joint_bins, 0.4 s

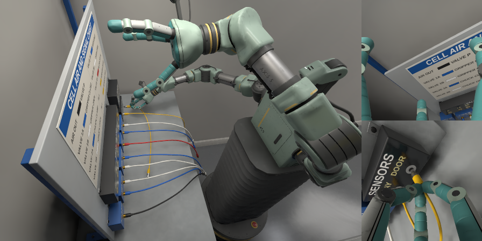R joints 60 60 -64 78 69 -36 -152, 699 -463 929, 83 7 -56, -56 -5 -83, 0, tips 0 -6 144, 9 3 146, -8 2 145. L joints 139 11 -95 67 -139 82 -51, 655 40 1536, 98 0 -17, 0 -100 0, 142, tips 0 82 147, 71 -41 147, -71 -41 147. Torso joints 360. Base. Camera 639 403 1732, -19 -65 -74, -98 20 8

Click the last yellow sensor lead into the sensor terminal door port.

129 126 128 126 128 128 127 0 128 128 128 128 128 128 128 128 128 128 128 128 128 128 128 128 255 128 128 128 128 128 128 128 128 128 128 128 128 128
